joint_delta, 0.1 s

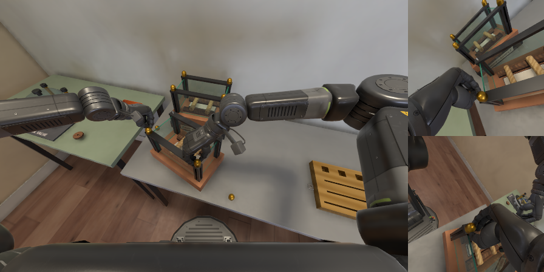R joints 93 30 -101 115 104 -45 -25, 314 26 215, -1 0 -100, -23 97 0, 12, tips 15 33 123, 21 65 126, 4 55 123, -13 57 121, -28 59 109. L joints 105 63 -116 117 64 -46 45, 464 233 217, 1 0 -100, -93 37 -1, 0, tips 7 -50 117, 21 -54 124, 3 -57 125, -13 -53 121, -28 -55 109. Torso joints 370. Base. Head 0 51. Camera 73 3 656, 62 0 -79, 0 -100 0

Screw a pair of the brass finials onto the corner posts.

R502501499504499500505501t499499500i500501500m500503501r500501500l500501500 L499500499506500497505523t506528507i500481502m500483500r500478501l499481502 B500500500 E500500
